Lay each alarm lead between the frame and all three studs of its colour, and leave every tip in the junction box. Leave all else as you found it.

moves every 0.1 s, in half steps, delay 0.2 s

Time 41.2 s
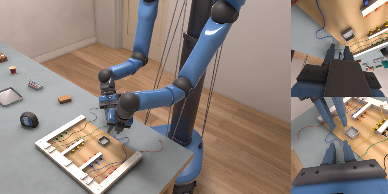C535 R478691467520560423403500475032e502666583 L480686454468589533406474480029e552651490

L531490498530450510500
R499498502500500500500 L534488498530450513500
L535488496530448513500
L535490496530450510500
L535490496530450510500
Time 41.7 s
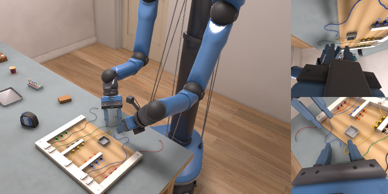C535 R478691467517561423402500479047e503666584 L489683453442574535430478432029e567659495

L534490495529450511500
R500500500 L532492497527454510500
L528492496523460510500
L517494498514476505500
L507498500506492502500
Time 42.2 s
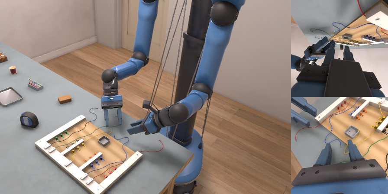C535 R478691467517561423402500479047e503666583 L498680452422559522470496405029e579665507

L501500498502498501500
hold
hold
hold
R502504494500500500465
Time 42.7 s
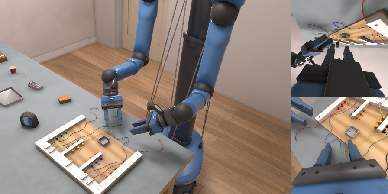C535 R478691467517561423402500479047e503666583 L500680451420557518478500403029e582666510

R502510487497500500500
R504516478496500499500
R506520475496500499500
R506522475496500499500
R506522479496500499500
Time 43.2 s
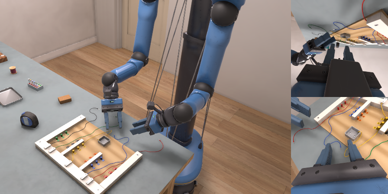C535 R479694463517560422402500479039e503666582 L500680451420557518478500403029e582666510

R501520488
R500518497
R500512500
R500512500
hold
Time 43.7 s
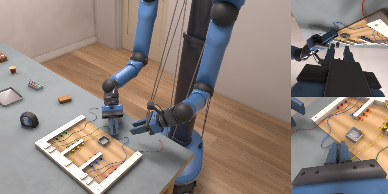C535 R480699460517557420402500479012e502665580 L500680451420557518478500403029e582666510

R500508500501500498488
hold
hold
hold
R500504497
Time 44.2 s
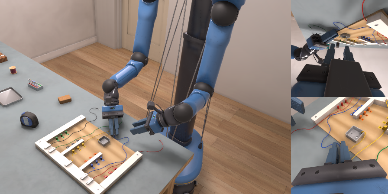C535 R480699460517557420402500479011e502665580 L500680451420557518478500403029e582666510

hold
hold
hold
R508500503504490501500 L502492481489500494472
R518498509508478503500 L504482458474500488500
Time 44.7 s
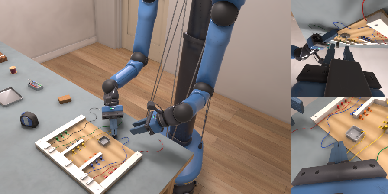C535 R480699460517557420402500479002e502665580 L500680451420557518478500403029e582666510

R526498512512468504500 L505470434462500481500
R531498515514464505500 L506464418452500477500
R525500513511470506500 L507460410446498475500
R518502509508480503517 L507460410445498474500
R509502504504490501500 L508460409444498475500
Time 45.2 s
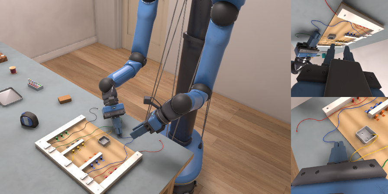C535 R486699463533565432410500456002e500664576 L501673435429571498475472407029e578664503

R503500502504496501540 L509460407444498475500
R499494504511502506540 L509462407445498474500
R498488506522506511538 L508464409446498475500
R494478508536512519500 L507470423454500478500
R494474511543514522500 L506476442465500484500
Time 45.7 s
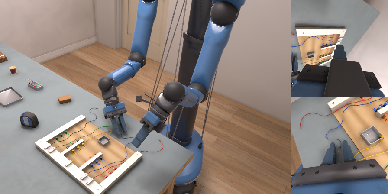C535 R487699464534572439413500451030e499663573 L503663410447574458465436431000e571660495

R494478511534510518500 L504488468479498492500
R495488506520506510500 L503496490
R498494503509504504500
L499500502500500500500
L499500502
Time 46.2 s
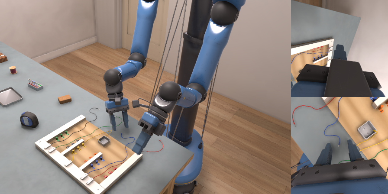C535 R486694466518590459409500459046e500660564 L504659399455568442459426446000e568658492

hold
hold
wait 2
R501500498
hold
hold
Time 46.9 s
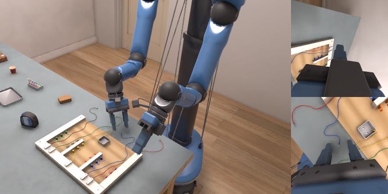C535 R486694466518590460409500460046e500659564 L504659399455568442459426446000e568658492

hold
R501502498506506502469
R502508494514512505500
R504512491521520506500
R504516488525526506500
R506516489527526507500
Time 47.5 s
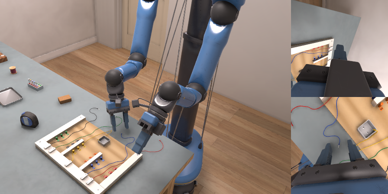C535 R486695465514592463407500464046e500658562 L504659400455568442459426446000e568658492

R506516489524524508500
R503518492515516506500
R502520497508508503500
R500516500
R500508500500500500484
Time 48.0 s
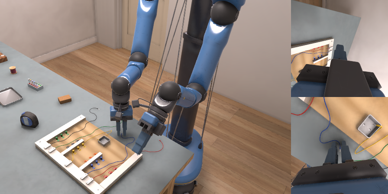C535 R487700462503598482401500484015e501652551 L504659399455568442459426446000e568658492

hold
hold
R497506500
hold
hold
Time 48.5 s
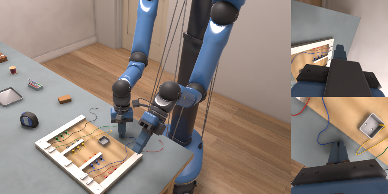C535 R488702462502599483401500486003e502652550 L505659400455568442459426446000e569658493

R498492503
R498478509
R504458515495492496500 L497502500
R515448524490480490500 L495504504
R533452539478458479500 L481516508
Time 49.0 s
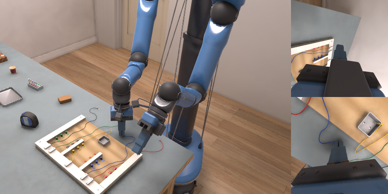C535 R488699463503598483401500485002e502653551 L504659399455568442458427446000e568658492

R551462553464436468500 L462532511
R561476565452428464500 L440552517
R563484569448432466500 L424566521
R557488565451446471500 L418574524
R547492557460460477500 L418574524
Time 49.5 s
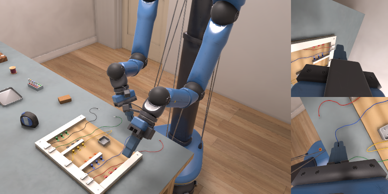C535 R499688477538585464422508438002e501661568 L494668402455568442458427446000e566658495

R533496542475478487500 L423568523
R520498527 L433558520
R511498516 L459536512500502500500
R507500510 L484514505
hold
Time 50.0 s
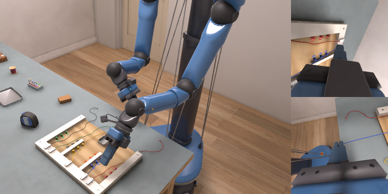C535 R509687488558569456440500420002e505666585 L474686408455568442458427446000e559656497

hold
hold
hold
L498508503
R500500500 L494518505
L491528508
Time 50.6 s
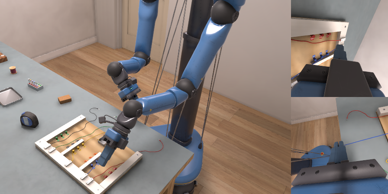C535 R509687489558569456440500420002e505666586 L473687408455568442458427446000e558656496

R500500497 L487534510
R504500495 L482526514
R509500492 L478512513
R516502482 L474504511
R519502474 L473504510
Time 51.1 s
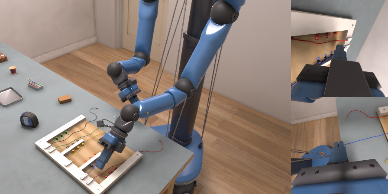C535 R509687488558569456440500420002e505666585 L470694410455568442458427446000e557656497

R512504474 L472502504
R501506478 L477504500
R496506485 L484508498
R494506491 L490512497
R495508494 L492512497
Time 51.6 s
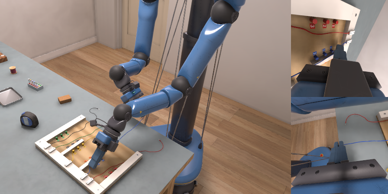C535 R512688482558569456440500420002e505666581 L463696412455568442458427446000e552653496

R496510495 L494510495
R500522497 L495508496
R503534500 L500506497
R505534506 L502504497
R507528510 L506500495
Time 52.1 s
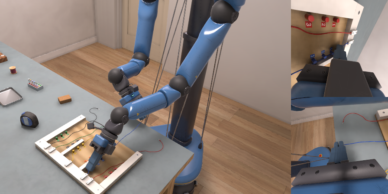C535 R511692481558569456440500420002e504665580 L461699411455568442458427446000e550651495

R506516512 L510498493
R506506512 L514496491
R506500509 L521490496
L526480505
L526462515
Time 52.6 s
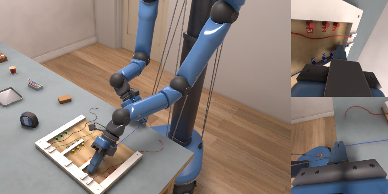C535 R513698483558569456440500420002e505666583 L463699409455568442458427446000e551652494

L526448519
L522440514
L518444509
L510466503
L503486500
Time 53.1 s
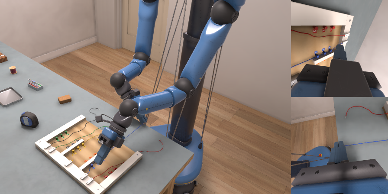C535 R513698483558569456440500420002e506666584 L469688412455568442458427447000e557656498

hold
hold
hold
R506498495 L510502523516502509500
R513500490 L524506548534504518500
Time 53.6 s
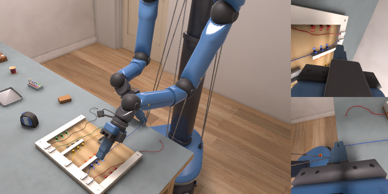C535 R513698483558569456440500420002e506666584 L471683413455568442458427446000e557657498

R518500483 L539514571554506525500
R521498478 L546516592568508533500
R525498476 L551518603574510538500
R525500476 L551518603576512539500
R521500478 L550518600576512539500
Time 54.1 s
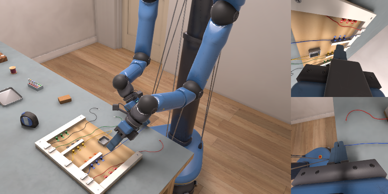C535 R517698479558569456440500420002e506666581 L479686430437574477469448420000e567661502

R516498482 L550520594573512537500
R510498490 L539526574557508527500
L527532550538506519500
R496500502 L516538529520504510500
R485500506 L508540513
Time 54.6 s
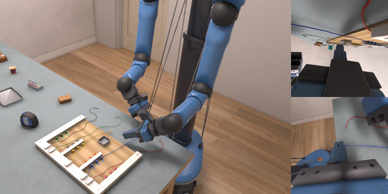C535 R522698474558569456440500420002e506665578 L492692454417551523470494405000e580665509

R460500520 L504532505
R435500534 L502520501
R421496539498500499500 L500508503
R417490535498502499500
R419474515497504498500
